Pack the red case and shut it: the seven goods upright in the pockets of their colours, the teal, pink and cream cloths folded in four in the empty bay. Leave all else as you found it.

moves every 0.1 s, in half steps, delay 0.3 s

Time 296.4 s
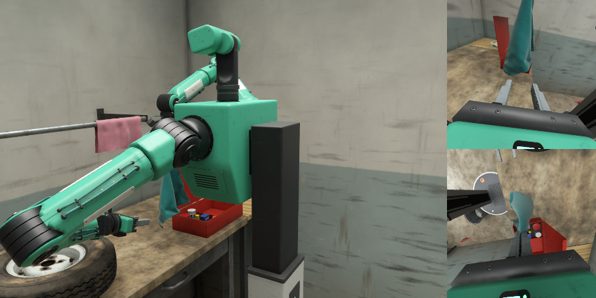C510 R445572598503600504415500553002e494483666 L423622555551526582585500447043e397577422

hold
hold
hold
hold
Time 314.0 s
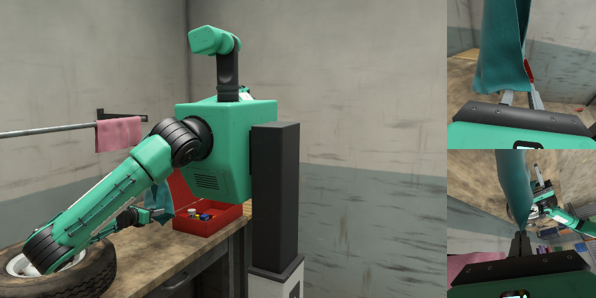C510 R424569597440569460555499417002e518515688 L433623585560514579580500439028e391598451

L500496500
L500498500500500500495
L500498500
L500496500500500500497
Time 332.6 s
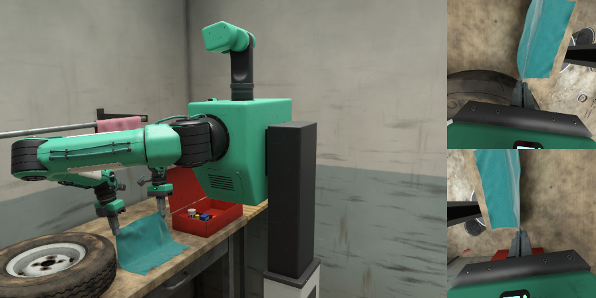C510 R429637607507598484416514553002e485530666 L397637557518598501584486447002e376546471

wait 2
R508506496503502505500e500506500 L505506497503502505500
R513514493505504509500e505514504 L508514496505504509500
R522520489508506512500e509528508 L511522493508506512500
R525524484511508514500e511536512 L512526492511506514500
R527528483512506517500e511542512 L517530488510504516500
R531532481512504517500 L523532485512504517500
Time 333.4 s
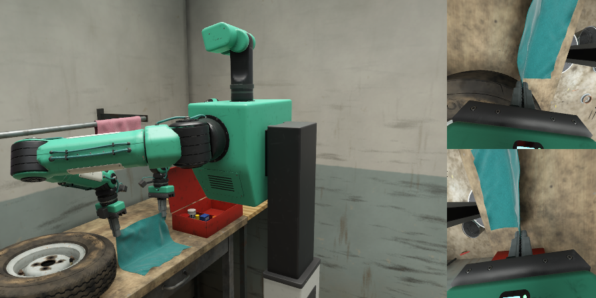C510 R430638607503599485417511554002e486531666 L398638556514599503583489446002e376547470

R532534480510502516500 L529534480512502517500
R532530477510500516500e503544500 L530530478512500517500
R533532475510500516500e512560504 L532532477511500514500
R533530478511500514500e510562500 L534532476510500513500
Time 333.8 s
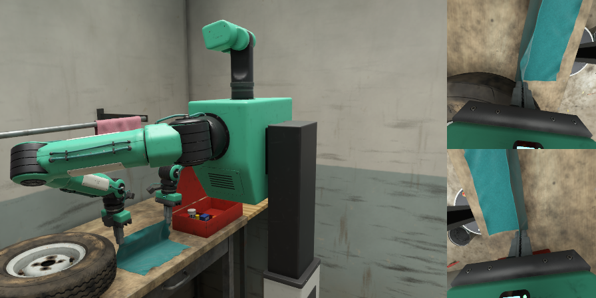C510 R436645603491599494419497558002e488539668 L401645554503599510581503442002e377549468

R533528478510500513500e501550493 L534530476510500513500
R533530475510500513500 L534530476508500512500
R532526477508500512500 L532526477507500511500
R530524478507500511500 L530524478507500511500
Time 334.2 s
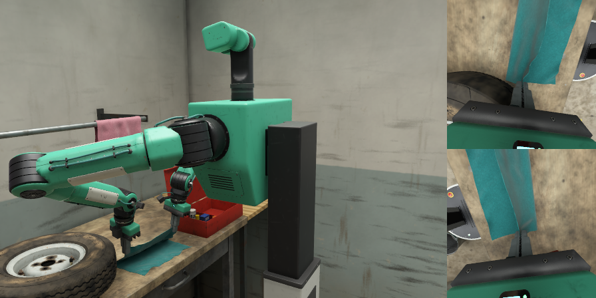C510 R443652598480598502420483557002e489550668 L408652549492598519580517443002e379556463

R530522478505500509500 L530522478505500509500
R529520480507500508500 L529520480505500509500
R525516484505500507500 L524516483505500507500
R517510488 L516510490505500504500
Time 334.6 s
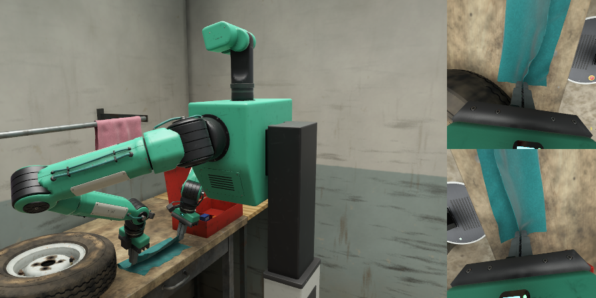C510 R449658593472596507422473556002e489560666 L414658545484596525578527444002e381564460

L508504496
hold
R502500501
R503500500502500501500 L503498500
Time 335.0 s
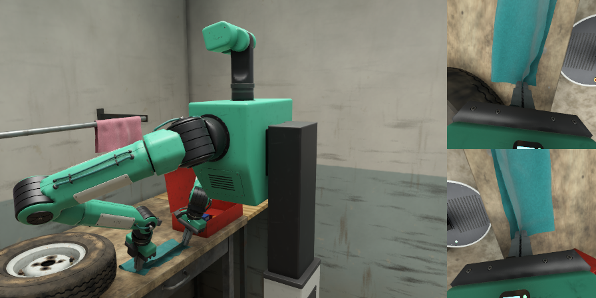C510 R454662590468594510423467555002e490567664 L419662541480594528577533446002e383570457

hold
hold
hold
hold
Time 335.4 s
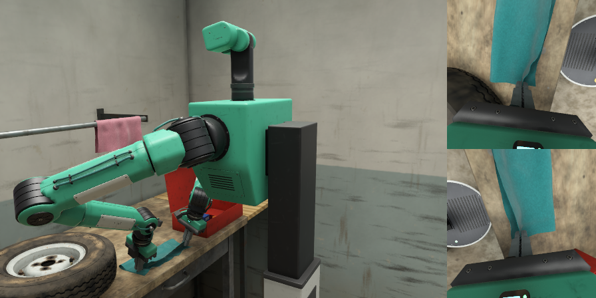C510 R454662590468594511423467555002e490567664 L419662541480594528577533446002e383570457

hold
R503498500500500500510 L503498500499500502510
R504496498500500500522 L504498498499500502522
R507496498 L508496496e496494505
R509496495500500500512 L509496495500500500512
